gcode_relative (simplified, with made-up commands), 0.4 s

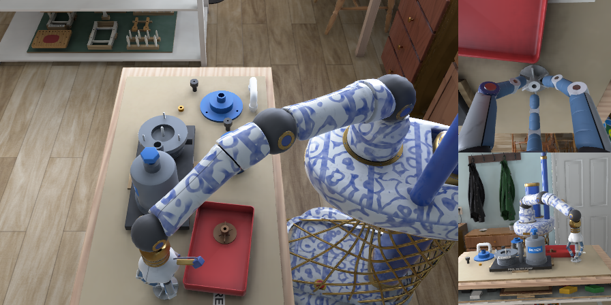R 515 455 849, 0 0 -100, 30 95 0, 32, tips 0 -24 146, 21 12 146, -21 12 147. Base. Camera 268 817 1874, 14 -60 -78, -97 -23 0

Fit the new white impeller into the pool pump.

G91 G1 X-0.1 Y0.3 Z-5.7 A0.0 B0.0 C0.0 S31.0
M100 (thumb) 0.0 1.4 -0.2
M100 (index) -2.3 -0.6 -0.2
M100 (middle) 2.4 -0.6 -0.3
